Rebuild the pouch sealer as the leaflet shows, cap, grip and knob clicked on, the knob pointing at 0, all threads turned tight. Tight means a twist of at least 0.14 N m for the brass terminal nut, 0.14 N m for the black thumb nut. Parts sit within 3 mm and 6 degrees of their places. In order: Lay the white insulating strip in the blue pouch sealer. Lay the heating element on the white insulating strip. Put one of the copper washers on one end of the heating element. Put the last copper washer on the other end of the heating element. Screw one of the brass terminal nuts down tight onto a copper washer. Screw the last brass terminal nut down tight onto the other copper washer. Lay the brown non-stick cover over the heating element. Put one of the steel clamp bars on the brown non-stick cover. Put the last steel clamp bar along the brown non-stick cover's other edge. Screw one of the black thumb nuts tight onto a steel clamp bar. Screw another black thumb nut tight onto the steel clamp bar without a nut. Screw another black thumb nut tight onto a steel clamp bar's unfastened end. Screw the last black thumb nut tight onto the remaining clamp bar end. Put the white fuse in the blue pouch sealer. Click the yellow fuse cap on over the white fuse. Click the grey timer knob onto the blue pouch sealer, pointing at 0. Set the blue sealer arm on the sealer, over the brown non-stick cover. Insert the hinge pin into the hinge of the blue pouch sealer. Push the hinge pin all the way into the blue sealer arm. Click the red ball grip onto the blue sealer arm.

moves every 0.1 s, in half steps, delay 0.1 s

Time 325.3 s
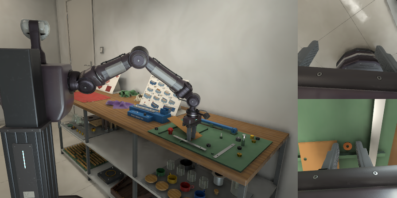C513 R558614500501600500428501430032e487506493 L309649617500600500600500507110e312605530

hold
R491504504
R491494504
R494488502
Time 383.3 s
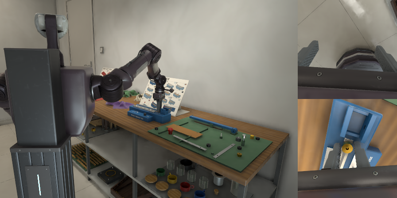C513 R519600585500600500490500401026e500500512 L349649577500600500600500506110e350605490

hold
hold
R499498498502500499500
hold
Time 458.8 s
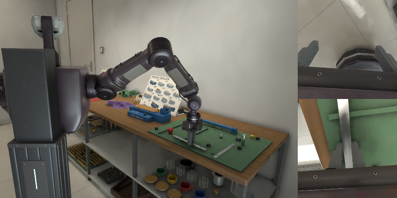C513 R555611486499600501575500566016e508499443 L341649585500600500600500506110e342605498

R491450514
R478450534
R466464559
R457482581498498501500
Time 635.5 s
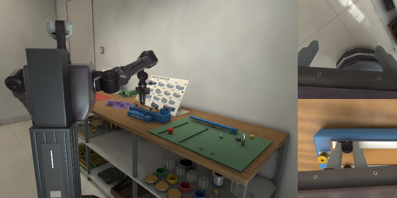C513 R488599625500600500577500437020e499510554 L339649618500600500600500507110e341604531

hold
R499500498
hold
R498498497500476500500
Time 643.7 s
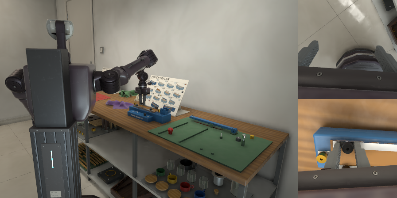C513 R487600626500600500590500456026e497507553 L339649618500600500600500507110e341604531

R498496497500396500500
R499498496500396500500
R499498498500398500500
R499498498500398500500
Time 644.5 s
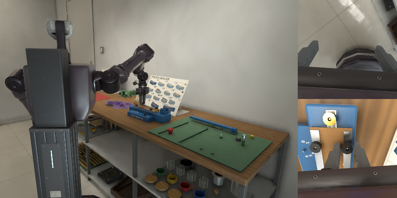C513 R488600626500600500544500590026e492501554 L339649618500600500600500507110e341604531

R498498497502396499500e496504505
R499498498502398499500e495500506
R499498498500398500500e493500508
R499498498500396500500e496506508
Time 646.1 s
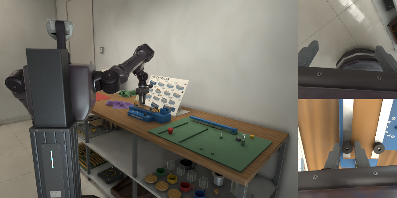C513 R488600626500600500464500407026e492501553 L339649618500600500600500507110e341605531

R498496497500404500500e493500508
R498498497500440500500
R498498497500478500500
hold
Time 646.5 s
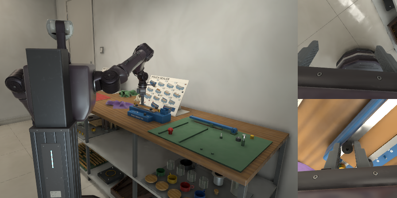C513 R488600626500600500510500400026e492500553 L339649618500600500600500507110e341604531

hold
R499496498502502499474
hold
R499498498500500500500
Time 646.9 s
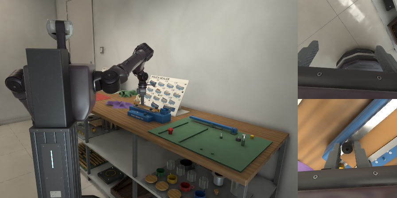C513 R488600626500600500510500400026e492500553 L339649618500600500600500507110e341604531

hold
R499498498500508500500
R499498498500544500500
R499498498500582500500
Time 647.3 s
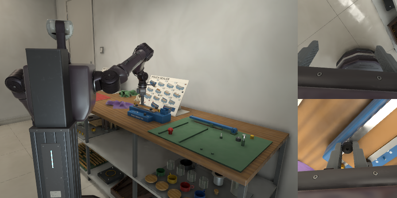C513 R488600626500600500503500400020e492501553 L339649618500600500600500507110e341604531

R499498498500600500500
R499498498500602500500e513528508
R498498497500602500500
R498498497500604500500
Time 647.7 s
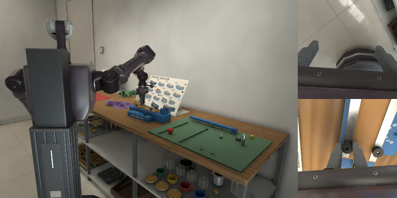C513 R488600626500600500427500431020e496505553 L339649618500600500600500507110e341604531

R498498497500604500500
R498498497500602500500
R498498497501602502500
R498498497501604502500e496504505
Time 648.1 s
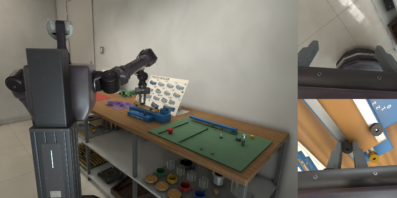C513 R488600626500600500400500493020e498509553 L339649618500600500600500507110e341604531

R498498497500604500500
R498498497500602500500e493500508
R498498497500602500500
R498498497500604500500e495500506
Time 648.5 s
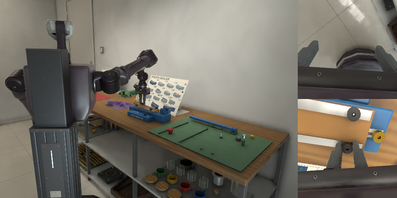C513 R488600626500600500431500572020e498509553 L339649618500600500600500507110e341604531

R498498497500604500500
R498498497500604500500e494500505
R498498497501604502500
R498498497501604502500e495500506
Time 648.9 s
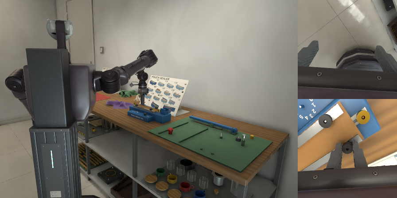C513 R488600626500600500493500600020e498509553 L339649618500600500600500507110e341605531

R498498497500602500500
R498498497500602500500e495502506
R496498498500604500500e495500504
R496498498500604500500
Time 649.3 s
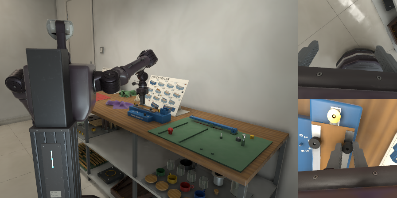C513 R488600625500600500565500576020e498508553 L339649618500600500600500507110e341604531

R498498497500604500500e495500506
R498498497500604500500
R498498497500602500500e494500505
R499498498501604502500
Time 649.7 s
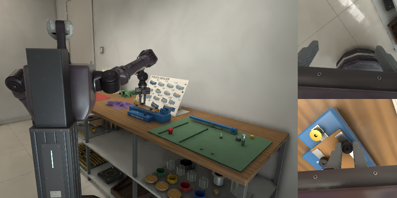C513 R488600625500600500600500498020e498508554 L339649618500600500600500507110e341604531

R499498498500604500500
R499498498500596500500e496502505
R499496498500560500500
hold
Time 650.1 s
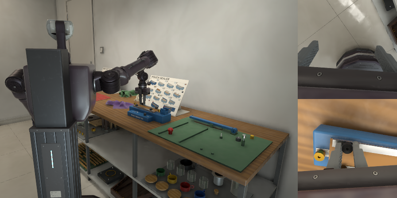C513 R488600625500600500578500438020e498509554 L339649618500600500600500507110e341604531

hold
hold
R499496498502500499510
R499496498502500499506
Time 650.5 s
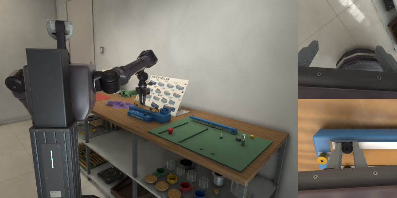C513 R488600625500600500577500437020e498509554 L339649618500600500600500507110e341604531

hold
hold
R498498497
hold
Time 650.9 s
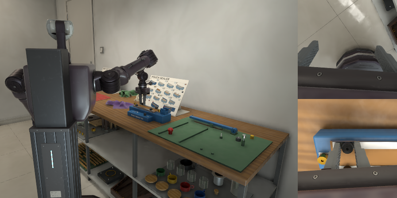C513 R488599626500600500578500437026e498509553 L339649618500600500600500507110e341604531

R498500497500478500500
R498498497500436500500
R498498497500406500500
R499496498500398500500
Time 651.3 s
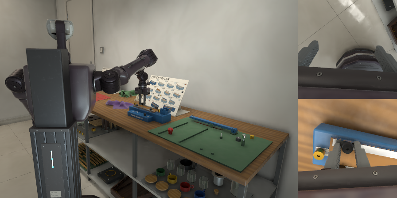C513 R488600626500600500596500474026e497507553 L339649618500600500600500507110e341604531

R499498498500396500500
R499498498500396500500
R499498496500398500500
R498496497500398500500
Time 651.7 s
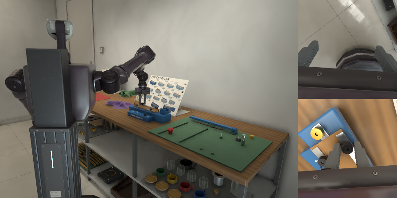C513 R488600626500600500587500550026e494502553 L339649618500600500600500507110e341604531

R499498498502398499500e486492505
R499498498502396499500e496502505
R500498497500396500500e499506506
R500498497500398500500e495502506
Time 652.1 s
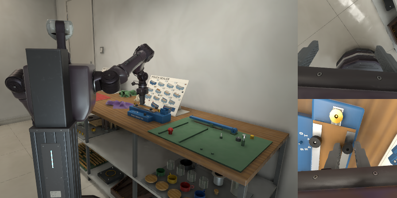C513 R488600626499600500517500599026e493501553 L339649618500600500600500507110e341604531

R498498497500398500500e495502506
R496496498502396499500e496504508
R499498498502396499500e495502506
R500498497500398500500e495502506
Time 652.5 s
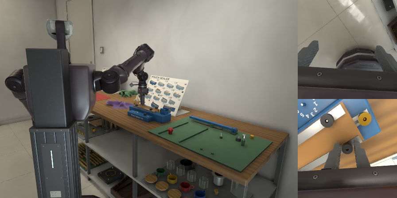C513 R488600626500600500442500581026e492501553 L339649618500600500600500507110e341604531

R499498498500398500500e495504506
R498498497500396500500e495504506
R498498497502396499500e498504507
R499496498502396499500e496502505
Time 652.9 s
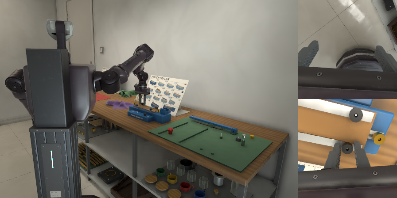C513 R488600626500600500403500526026e492501553 L339649618500600500600500507110e341605531

R499498498500398500500e493502508
R498498497500398500500e496504508
R498498497500396500500e499506506
R498498497500396500500e495502506
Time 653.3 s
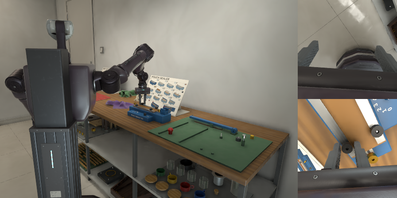C513 R488600626500600500413500450026e492501553 L339649618500600500600500507110e341604531

R499498498500398500500e493502508
R499496498502398499500e496502505
R498498497500396500500e494500505
R498498497500396500500
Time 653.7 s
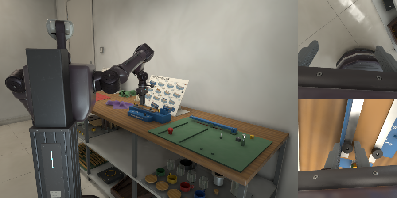C513 R488600625500600500483500401026e492500553 L339649618500600500600500507110e341604531

R499498498500420500500
R499496498500462500500
hold
hold
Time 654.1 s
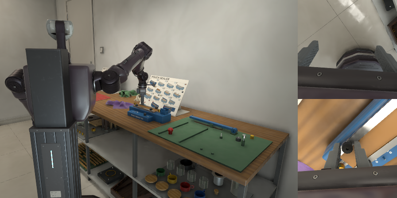C513 R488600626500600500510500401026e490498554 L339649618500600500600500507110e341605531

R498498497502500499474
R498498497
hold
hold
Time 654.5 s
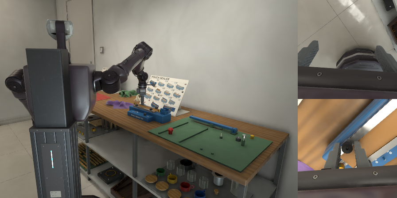C513 R487600626500600501510501401021e490498553 L339649618500600500600500507110e341605531

hold
hold
R499498498500508500500
R499498498500544500500
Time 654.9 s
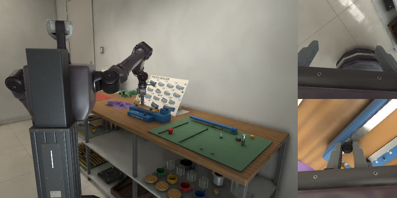C513 R487600626500600501508501400020e490498553 L339649618500600500600500507110e341605531

R499498498500582500500
R499498498500600500500e516528508
R499498498498604501500
R499498498500604500500
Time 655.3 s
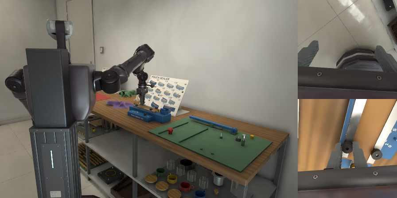C513 R488600626500600500442500419020e494503554 L339649618500600500600500507110e341604531

R498498497500602500500
R498498497500602500500
R498498497500602500500e511526505
R498498497500604500500
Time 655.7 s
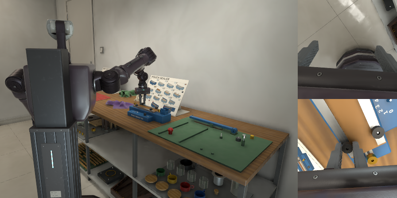C513 R488600626500600500401500483020e497507554 L339649618500600500600500507110e341605531

R498498497500604500500e501510504
R498498497500604500500
R498498497500602500500e496502505
R498498497500602500500e494498505
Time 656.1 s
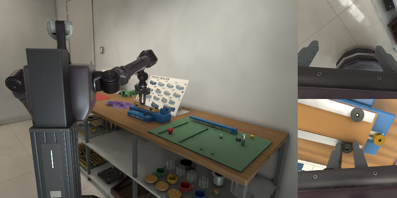C513 R488600626500600500418500558020e498509554 L339649618500600500600500507110e341604531

R498498497500604500500
R498498497500604500500e496502505
R498498497500604500500
R498498497500602500500e494498505
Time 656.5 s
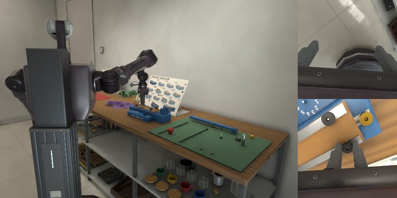C513 R488600626500600500484500599020e498509554 L339649618500600500600500507110e341604531

R498498497500602500500
R496498498500604500500e494500505
R496498498500604500500
R496498498500602500500e495500506
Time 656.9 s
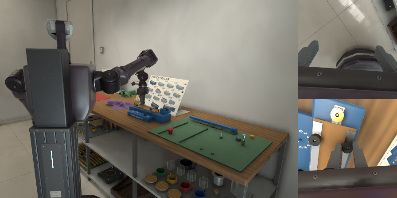C513 R488600625500600500566500576020e498509554 L339649618500600500600500507110e341605531

R496498498500604500500
R496498498500604500500e495502506
R497498500500604500500e490498507
R499498498500602500500
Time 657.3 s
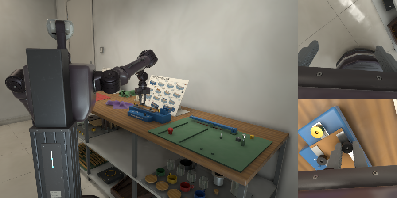C513 R488600625500600500599500517020e498508554 L339649618500600500600500507110e341604531

R499498498500602500500e496502505
R499496498500604500500
R497496500500598500500
R499496498502560499500
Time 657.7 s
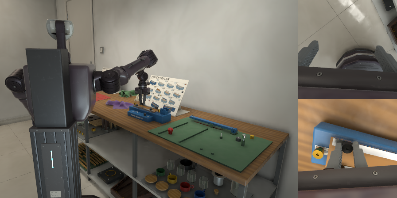C513 R488600625500600500583500444020e498510554 L339649618500600500600500507110e341604531

R499496498502520499500
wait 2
R499496498500500500500
R499496498500500500510
R499496498500500500506
hold
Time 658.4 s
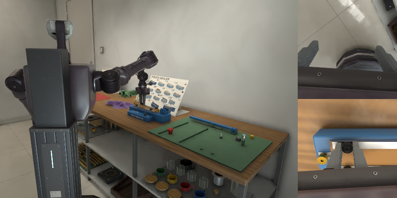C513 R488600625500600500577500437020e499510554 L339649618500600500600500507110e341604531

hold
hold
R498498497
R498500497500494500500
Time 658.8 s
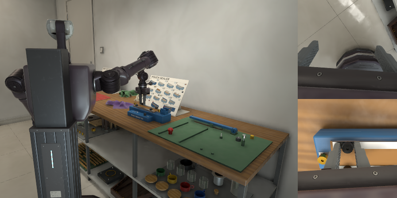C513 R488599626500600500577500437026e499510554 L339649618500600500600500507110e341604531

R498500497500456500500
R499498498502418499500
R498496497502400499500
R498496497500396500500
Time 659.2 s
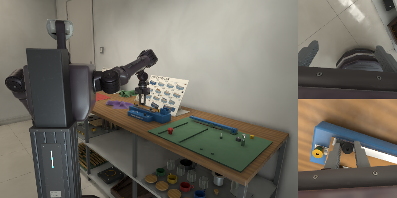C513 R487600626500600500600500493026e497507553 L339649618500600500600500507110e341604531

R499496498500396500500
R499498498500398500500
R498498497500398500500
R499498496500398500500
